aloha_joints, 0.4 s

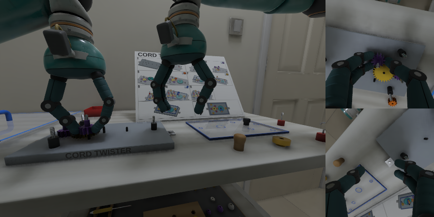R joints 127 65 -75 124 104 -89 35, 413 -103 74, 1 0 -100, 61 79 0, 57, tips 0 -38 145, 12 36 147, -12 36 147. L joints 96 48 -41 120 -88 113 -173, 411 83 43, -7 -5 -100, -13 99 -4, 18, tips 0 17 145, 12 -18 146, -12 -18 146. Torso joints 308. Base. Head -11 9. Camera 177 -18 107, 97 -19 -16, -19 -98 0
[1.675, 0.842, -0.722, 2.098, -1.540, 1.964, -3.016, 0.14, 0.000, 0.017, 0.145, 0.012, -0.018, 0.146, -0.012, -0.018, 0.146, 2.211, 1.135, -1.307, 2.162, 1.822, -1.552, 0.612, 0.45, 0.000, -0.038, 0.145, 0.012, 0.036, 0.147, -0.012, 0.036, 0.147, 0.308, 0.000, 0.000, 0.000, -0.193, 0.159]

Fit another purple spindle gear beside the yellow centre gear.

[1.650, 0.842, -0.735, 2.112, -1.577, 1.947, -2.959, 0.02, 0.000, 0.010, 0.143, 0.012, -0.012, 0.144, -0.012, -0.011, 0.145, 2.209, 1.135, -1.308, 2.162, 1.821, -1.551, 0.611, 0.46, 0.000, -0.038, 0.146, 0.012, 0.036, 0.147, -0.012, 0.037, 0.147, 0.308, 0.000, 0.000, 0.000, -0.193, 0.159]
